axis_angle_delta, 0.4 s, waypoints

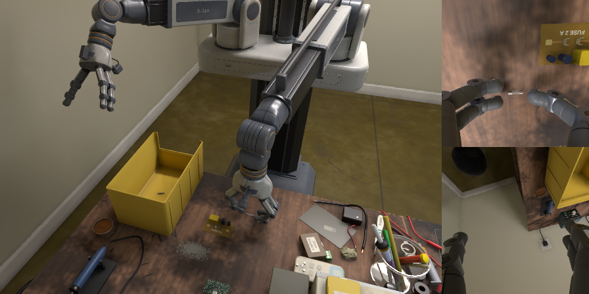R 604 -402 233, 69 3 -72, 14 97 18, 126, tips 0 -75 146, 12 74 147, -12 74 147. L 646 50 10, 0 0 -100, -10 -99 0, 29, tips 0 23 130, 12 -22 131, -12 -22 131. Camera 1164 145 638, -75 -25 -62, -31 95 0

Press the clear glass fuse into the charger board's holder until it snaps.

right position: 0.0 0.0 0.0; thumb: 0.0 -0.1 0.0; index: 0.0 0.0 0.0; middle: 0.0 0.0 0.0
left position: 0.0 -0.1 -1.1; rotation: 0.21 -0.86 0.46 0.2; gripper: 2.9; thumb: 0.0 0.0 0.0; index: 0.0 0.0 0.0; middle: 0.0 0.0 0.0
